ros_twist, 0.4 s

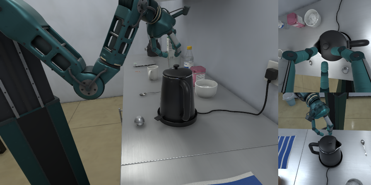R 320 436 304, 9 49 -87, 11 -87 -48, 36, tips 0 -27 152, 22 13 153, -22 13 153. Camera 632 -101 436, -62 66 -43, 76 65 -10

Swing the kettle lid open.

twist: {linear: {x: 0.005, y: 0.052, z: -0.100}, angular: {x: 0.00, y: 0.00, z: 0.00}}
gripper: {position: 0.036}
thumb: {thumb_x: 0.000, thumb_y: 0.000, thumb_z: 0.000}
index: {index_x: 0.000, index_y: 0.000, index_z: 0.000}
middle: {middle_x: 0.000, middle_y: 0.000, middle_z: 0.000}
